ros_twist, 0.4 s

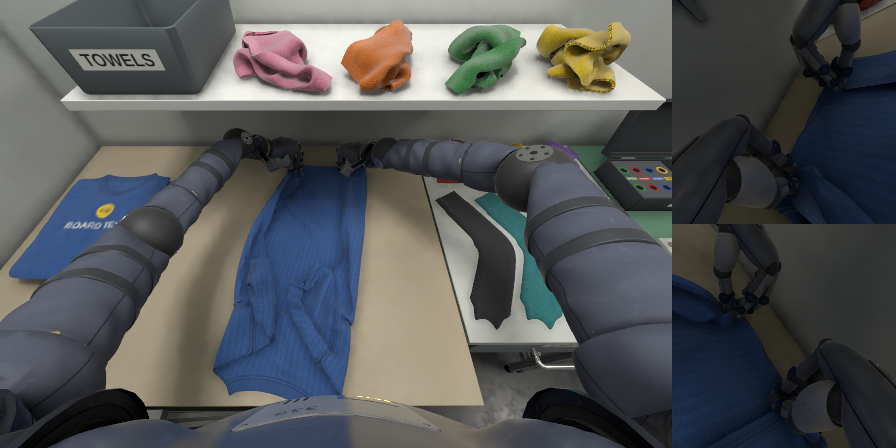R 730 -23 32, 21 14 -97, 79 56 25, 0, tips 14 42 123, 21 48 125, 2 49 126, -12 47 122, -28 49 109. L 748 122 32, 18 -17 -97, -68 69 -25, 0, tips 15 -37 125, 22 -52 126, 5 -52 125, -13 -48 122, -28 -49 109. Base. Head 0 54. Camera 123 0 597, 58 0 -81, 0 -100 0

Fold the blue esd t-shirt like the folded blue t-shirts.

right_twist: {linear: {x: -0.001, y: 0.003, z: -0.001}, angular: {x: 0.00, y: 0.00, z: 0.00}}
right_gripper: {position: 0.000}
right_thumb: {thumb_x: -0.010, thumb_y: -0.086, thumb_z: 0.040}
right_index: {index_x: 0.008, index_y: 0.074, index_z: 0.026}
right_middle: {middle_x: -0.003, middle_y: 0.052, middle_z: 0.013}
right_ring: {ring_x: -0.003, ring_y: 0.031, ring_z: 0.003}
right_little: {little_x: -0.005, little_y: 0.034, little_z: 0.003}
left_twist: {linear: {x: -0.003, y: 0.000, z: 0.005}, angular: {x: 0.02, y: -0.02, z: 0.00}}
left_gripper: {position: 0.000}
left_thumb: {thumb_x: 0.000, thumb_y: 0.000, thumb_z: 0.000}
left_index: {index_x: 0.000, index_y: 0.000, index_z: 0.000}
left_middle: {middle_x: 0.000, middle_y: 0.000, middle_z: 0.000}
left_ring: {ring_x: 0.000, ring_y: 0.000, ring_z: 0.000}
left_little: {little_x: 0.000, little_y: 0.000, little_z: 0.000}
cmd_vel: {linear: {x: 0.000, y: 0.000}, angular: {z: 0.000}}
head: {pan: 0.00, tilt: 0.00}
